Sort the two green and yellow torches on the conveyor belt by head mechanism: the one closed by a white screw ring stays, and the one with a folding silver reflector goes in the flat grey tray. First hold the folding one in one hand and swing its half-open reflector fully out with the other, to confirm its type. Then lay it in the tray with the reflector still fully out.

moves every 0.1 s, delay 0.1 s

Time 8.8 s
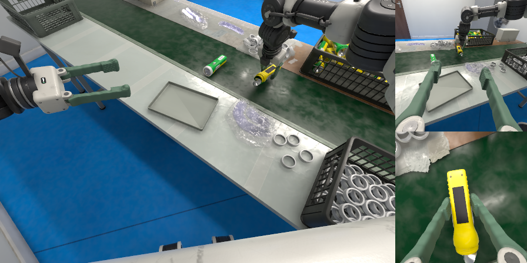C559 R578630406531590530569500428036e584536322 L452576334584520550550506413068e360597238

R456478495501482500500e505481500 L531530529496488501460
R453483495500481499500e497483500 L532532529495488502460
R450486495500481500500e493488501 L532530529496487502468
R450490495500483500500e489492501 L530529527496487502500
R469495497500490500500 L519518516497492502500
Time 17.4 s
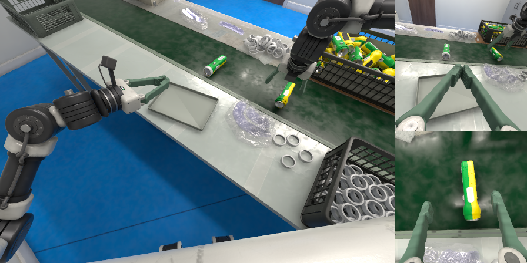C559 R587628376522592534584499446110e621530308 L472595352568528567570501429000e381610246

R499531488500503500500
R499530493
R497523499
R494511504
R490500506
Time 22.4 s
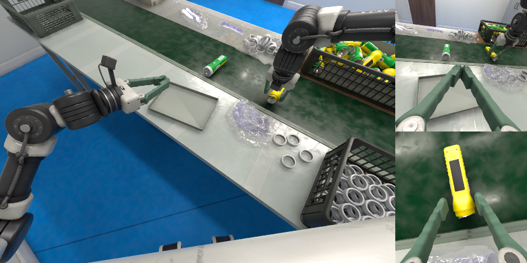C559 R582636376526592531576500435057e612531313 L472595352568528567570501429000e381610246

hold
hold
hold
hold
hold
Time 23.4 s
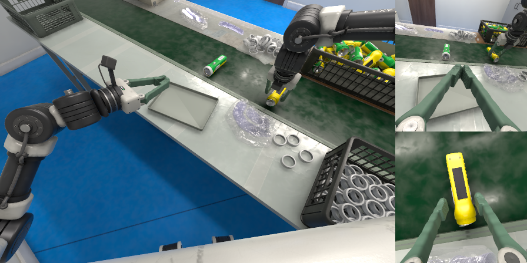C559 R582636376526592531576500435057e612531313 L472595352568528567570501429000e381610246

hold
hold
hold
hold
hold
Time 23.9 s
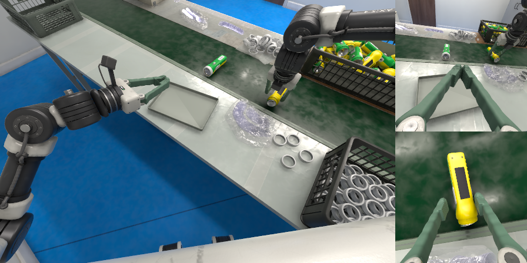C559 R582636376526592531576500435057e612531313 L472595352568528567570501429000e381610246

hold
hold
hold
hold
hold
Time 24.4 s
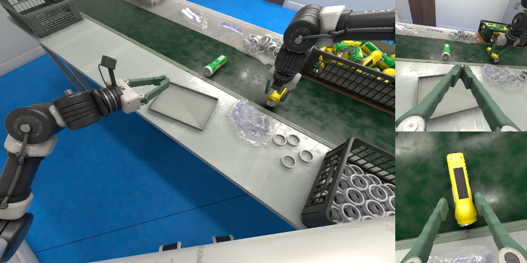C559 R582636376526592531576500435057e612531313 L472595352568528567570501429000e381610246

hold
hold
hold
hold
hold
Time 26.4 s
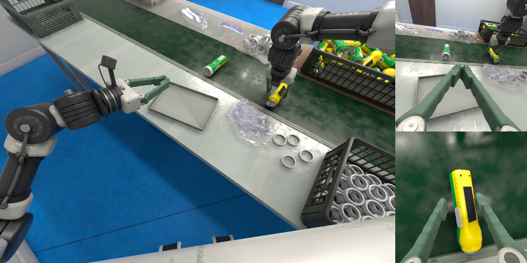C559 R588641384535591523577486438057e601535318 L472595352568528567570501429000e381610246

hold
R500500500
hold
hold
hold
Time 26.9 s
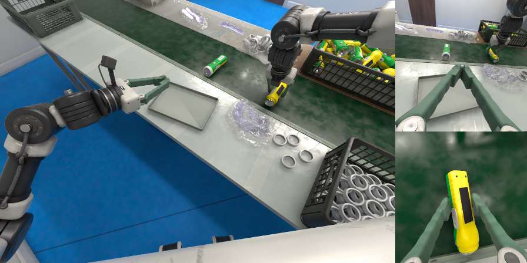C559 R588641384535591523577486438041e601535318 L472595352568528567570501429000e381610246

hold
hold
R500500500500500500510
R500500500500500500509
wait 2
R500500501502500502500
R499500501504500505500
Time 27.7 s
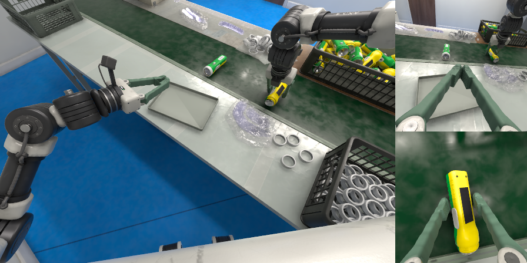C559 R588641384535591523577486438050e602535317 L472595352568528567570501429000e381610246

R498501502506500508500
R497501502507500509500
R497501502507500510500
R497501502507500509500
R499501501505500507500
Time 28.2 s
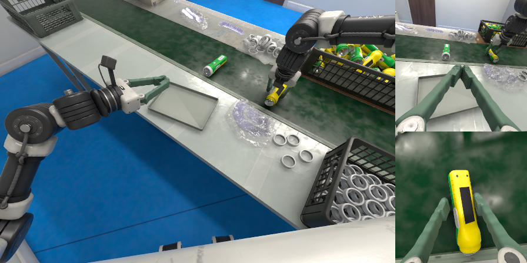C559 R587641385520592535578507437050e615535311 L472595352568528567570501429000e381610246

R500500501
hold
hold
hold
hold
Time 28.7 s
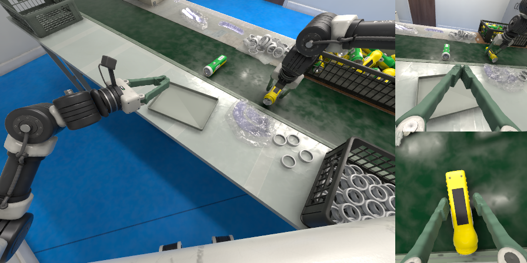C559 R587641385517591536578510438050e618536310 L472595352568528567570501429000e382610246

hold
hold
hold
hold
R500500500500500500468
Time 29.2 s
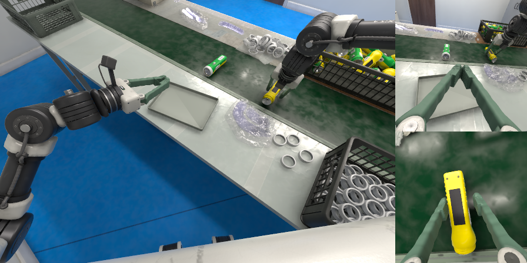C559 R587641385517591536578510438050e618536310 L472595352568528567570501429000e381610246

hold
hold
hold
hold
hold
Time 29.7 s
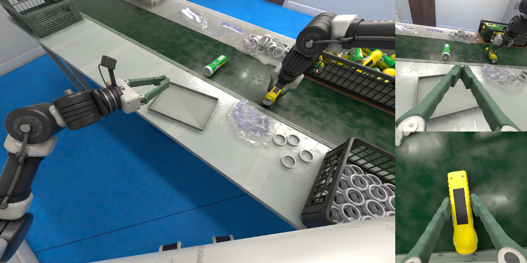C559 R587641385517591536578510438036e618536310 L472595352568528567570501429000e381610246

hold
hold
R499496500 L503501501
R499491500 L508503502499499500500
R497483500500499500500e502488499 L515506504498498501500
R494476500500497500500e500484500 L521509506497498501500
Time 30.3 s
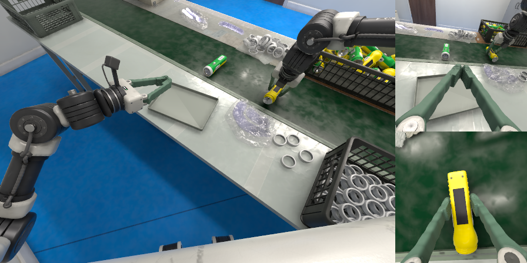C559 R586638385517591537578510438036e618533310 L476596353567529568571500430000e384611248

R485468502499494498500e494482503 L529513508496497502500
R475466504499491497500e487479506 L536516509495495502500
R464469505499488497500 L540518510495494502500
R456473506498485497500 L542519511495494503500
R450481506498485496500 L543520511496494504500
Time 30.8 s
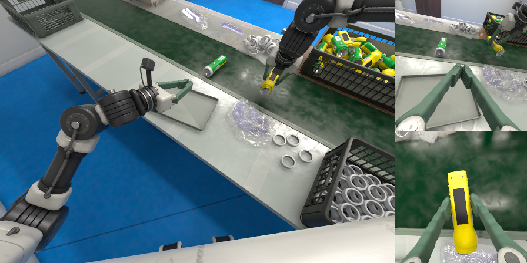C559 R571622387514591538588506454036e611524313 L495605358561537570576497436000e402615254

R449486507499486496500 L542518511497494503500
R450492506499488497500 L540518510497493503500
R453494506499490498500 L538517509498493503500e534501509
R461497505500493499500e467496508 L532514508499494503500e528499509
R470498504500496500500 L524511507499495502500e519497510
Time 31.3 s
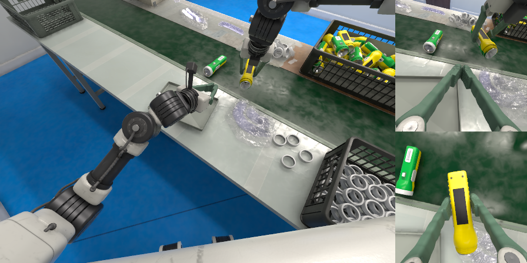C559 R546617390511592539596500472036e591521320 L515614363550544574583499444000e421615259

R480498503 L516507505499496501500e509494510
R488500501 L510505502e502494509
R494500501 L505501501
R498500500
hold
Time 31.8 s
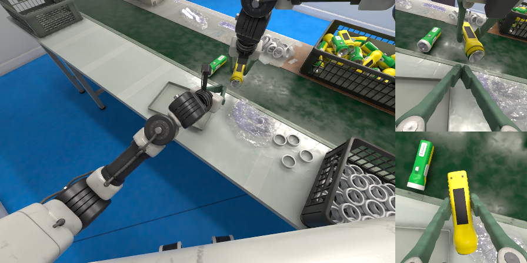C559 R540617391510592539597500474036e586521321 L521616364547545575585499447000e423613262

hold
L502501509501500500500
L506501518502500500500
L510500519
L513500513
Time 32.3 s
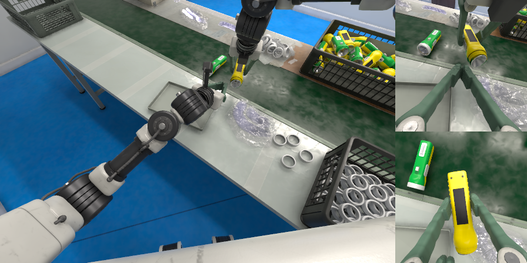C559 R540617391510592539596500474036e586521321 L523616370547544576585500447000e426611265

L512500507
L509500502
L506500499
L506499498
L505499496
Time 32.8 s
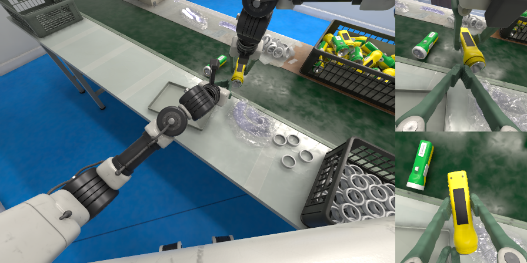C559 R541617391510592539597500474036e587521320 L527616372547544576585500447000e429609268

L503499494e496499502
R497499500500501500500 L502500492e493498503
L503500490e493498502
L506500486
L509500484
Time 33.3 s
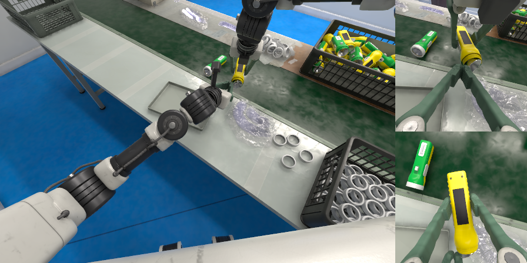C559 R541617391510591539597500475036e587521320 L528616367547544577585500448000e426609268

L512500485
L513501489
L514501492
L514501495
L515500498
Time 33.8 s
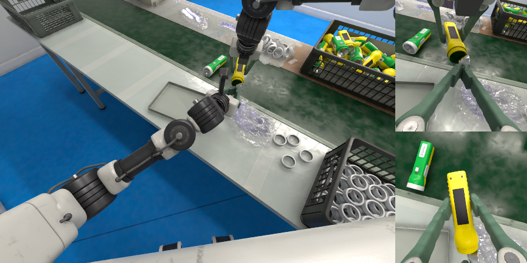C559 R540617392510591540597500475036e587521321 L534616361548544576585500447000e428609268

L515500500
R498500497 L513501502
L512501503
L508501501
L504500497
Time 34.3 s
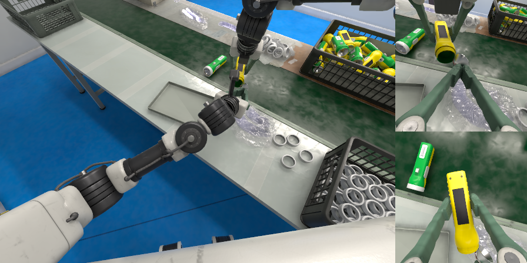C559 R541617392510591540597500476036e587521320 L540616360547544576585500448000e433608269

L496500490
L489500484e487508492
L486501485e486508491
L491500489
L497499495
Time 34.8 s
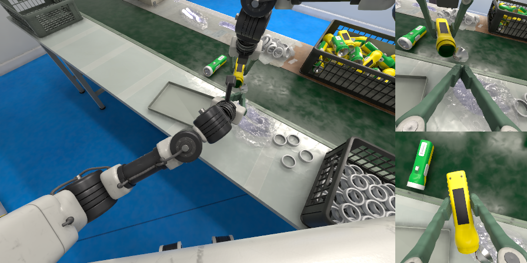C559 R540617391510592539597500474036e586521321 L536616354547544576585500447000e428610266

hold
L499501500
hold
L499500500
R499500500 L496499498
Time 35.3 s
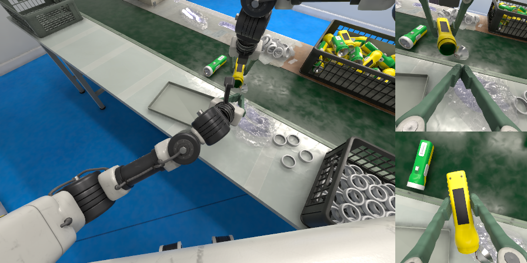C559 R540617391510592539597500474036e586521321 L535616353547544576585500447000e427611266

R497500499500498500500 L490498497
R494500498500497501500 L479497494
R491499498499496502500 L470494491
R487499496499494502500 L460493488499500501500e469509484
R483500495499492502500 L452491488e467510478
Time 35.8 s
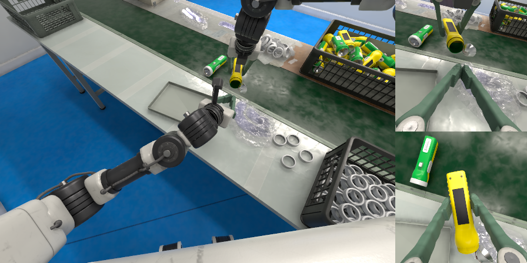C559 R536617390506592538598502480036e587521321 L523614349547545576585500447000e416613262

R480500494499490502500 L447490488499499501500e467510475
R476500493499489503500 L446490489498499501500
R473500492499488503500 L450491490498499501500
R473500492499488502500 L453492492498499501500e478501486
R471500492500488502500 L455492493497499501500e469490501
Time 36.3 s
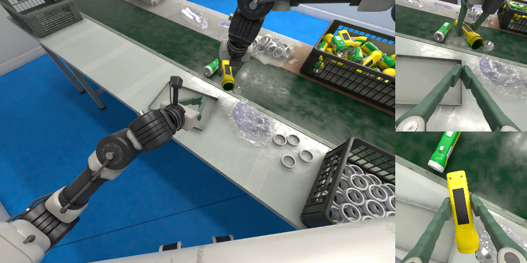C559 R523617387495593537600506500036e585521321 L496609344545547576586500448000e401617250

R470501491500488502500 L454492494497499502500e458477514
R468501490500488501500 L452492494497500502500e451468519
R464502489500487500500 L449492493496499502500e452466515
R461503488501486500500 L446492493495499502500e454467509
R460505488501487500500 L444491493495499502500e454466502
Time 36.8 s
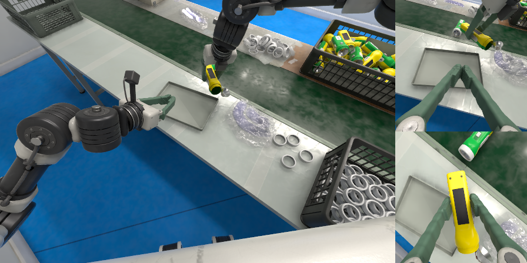C559 R505618381485592535597506524036e578522322 L470604340543552574587500450000e377603255

R460508488501488499500 L444492494495499502540e453465496
R461509489502488498500 L444491494496499502540e455465489
R462513488502489498500 L444490494496499502540e458467483
R465516489502491499500 L445490494496499502540
R469519491501493499500 L445490494496499502540
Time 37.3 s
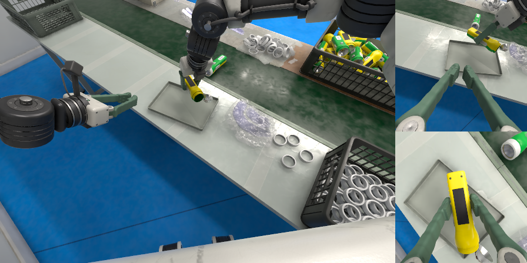C559 R483625375481592534590503544036e563525322 L437598336539559571588500452028e354586247

R476523493501495499500 L445490493496499502540
R482523495501497499500 L445490493496499502540
R489521496 L446490493496499502540
R493518498 L449490493497499502540
R497516499 L457492494497499502540
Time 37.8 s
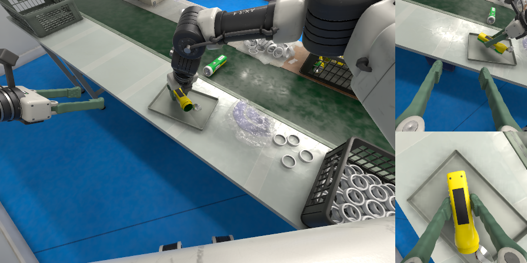C559 R476636373481592534588501548036e553533321 L411593333536564568588500453093e338569230

R498512499 L466494496498499502531
R500509500 L477496497
R500505500 L486498498
L495499499
hold
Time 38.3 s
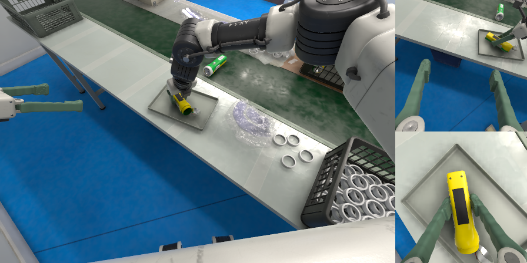C559 R475639373481592534588501548036e552536321 L400591332534566567589500454124e334562223

L500500500499500500500
hold
hold
R500502500500500500530
hold
hold
